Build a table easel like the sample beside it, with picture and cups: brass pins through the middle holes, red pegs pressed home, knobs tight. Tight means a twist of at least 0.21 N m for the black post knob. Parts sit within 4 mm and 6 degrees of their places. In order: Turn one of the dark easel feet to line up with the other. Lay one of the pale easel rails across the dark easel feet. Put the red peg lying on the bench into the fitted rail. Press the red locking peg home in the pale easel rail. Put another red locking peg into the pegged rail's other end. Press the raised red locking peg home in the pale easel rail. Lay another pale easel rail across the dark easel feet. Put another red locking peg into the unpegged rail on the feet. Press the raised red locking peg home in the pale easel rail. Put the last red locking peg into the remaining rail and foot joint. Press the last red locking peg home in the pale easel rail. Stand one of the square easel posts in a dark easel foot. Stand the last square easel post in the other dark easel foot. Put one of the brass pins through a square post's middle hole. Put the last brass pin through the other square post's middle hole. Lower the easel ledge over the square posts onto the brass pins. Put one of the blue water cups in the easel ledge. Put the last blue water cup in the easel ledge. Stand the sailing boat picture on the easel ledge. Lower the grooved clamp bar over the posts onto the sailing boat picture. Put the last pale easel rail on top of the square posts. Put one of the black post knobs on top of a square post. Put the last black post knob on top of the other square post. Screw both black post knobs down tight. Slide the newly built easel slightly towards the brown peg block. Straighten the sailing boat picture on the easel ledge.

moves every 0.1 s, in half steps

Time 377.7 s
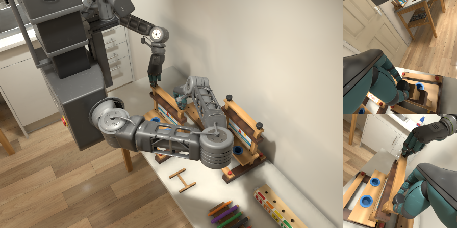C547 R499765510500600501452499588009t513532623i515566625m506545562r490543555e525701403 L468766550500600500517500599011t516471624i515436625m507455563r490457556e397705612

R502500501498528499500
R502500501498528499500
R500498500500528500500
R500498500500528500500t514541477i511453473
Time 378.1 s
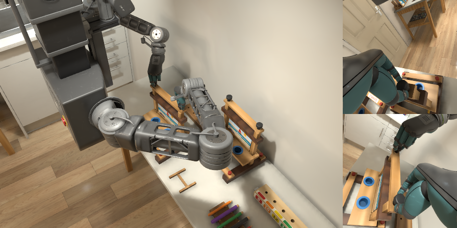C547 R499765510499600501470499595008t510532623i515566625m506545562r490543555e524700401 L468766550500600500517500599011t516471624i515436625m507455563r490457556e397705612

R502500501501528498500
R502500501501528498500e499488495
R502498501500526500500
R502498501500518500500
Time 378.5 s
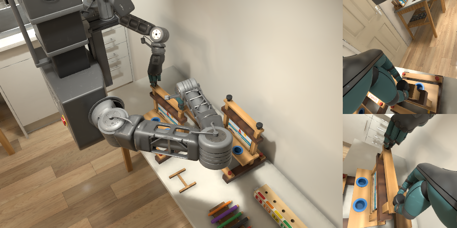C547 R499765510500600501487499599009t510532623i515566625m506545562r490543555e524698400 L468766550500600500517500599011t516471624i515436625m507455563r490457556e397705612

R500500500500498500500 L500500500
Rt516541477 Lt502474490i505526489
hold
hold
hold
